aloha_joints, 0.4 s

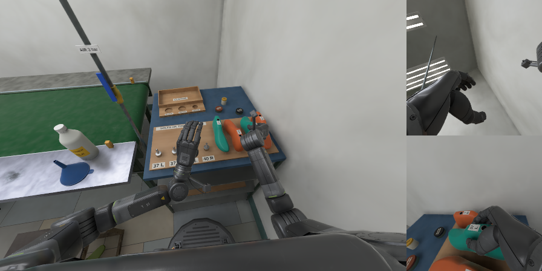R joints 12 13 -11 104 -32 -72 118, 552 -316 936, 81 6 -58, 7 -100 -1, 31, tips 15 25 124, 20 69 125, 4 72 125, -12 75 121, -27 76 109. L joints 25 27 -74 107 -105 -59 115, 422 -20 1059, 93 -36 1, 3 6 -100, 70, tips 15 -4 124, 21 -89 125, 4 -89 125, -12 -90 122, -27 -92 108. Torso joints 367. Base. Head -5 50. Camera 70 -8 1455, 64 -5 -77, -8 -100 0
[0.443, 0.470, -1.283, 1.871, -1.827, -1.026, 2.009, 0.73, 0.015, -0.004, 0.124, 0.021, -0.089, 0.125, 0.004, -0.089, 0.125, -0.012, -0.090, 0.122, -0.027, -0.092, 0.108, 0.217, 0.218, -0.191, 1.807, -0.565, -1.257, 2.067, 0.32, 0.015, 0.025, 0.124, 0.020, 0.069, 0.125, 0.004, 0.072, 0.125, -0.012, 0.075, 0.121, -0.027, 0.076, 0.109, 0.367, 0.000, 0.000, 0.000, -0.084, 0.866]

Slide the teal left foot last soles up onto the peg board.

[0.443, 0.471, -1.283, 1.871, -1.827, -1.026, 2.010, 0.73, 0.015, -0.004, 0.124, 0.021, -0.089, 0.126, 0.004, -0.089, 0.125, -0.012, -0.090, 0.122, -0.027, -0.092, 0.108, 0.244, 0.231, -0.193, 1.854, -0.537, -1.315, 2.029, 0.17, 0.017, 0.054, 0.113, 0.020, 0.055, 0.121, 0.004, 0.064, 0.123, -0.012, 0.071, 0.121, -0.027, 0.075, 0.109, 0.367, 0.000, 0.000, 0.000, -0.084, 0.866]
